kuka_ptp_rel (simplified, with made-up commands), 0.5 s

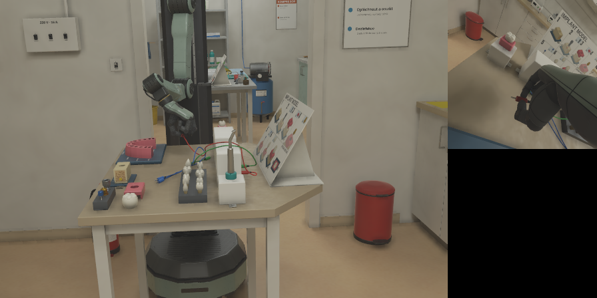R joints 18 2 106 35 -111 -90, 446 -9 86, 0 -6 -100, 11 99 -6, 0, tips 23 41 128, 26 67 130, 8 54 76, -13 51 68. Torso joints 825. Base. Camera 2355 93 550, -96 4 -26, 5 100 -3

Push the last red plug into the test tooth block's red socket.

PTP_REL {A1 -6.45, A2 -0.05, A3 23.21, A4 -3.12, A5 -0.02, A6 10.56}
GRIP(0.0)
SET_thumb({thumb_x 0.9, thumb_y 4.4, thumb_z -2.1})
SET_index({index_x 0.7, index_y -3.2, index_z -2.0})
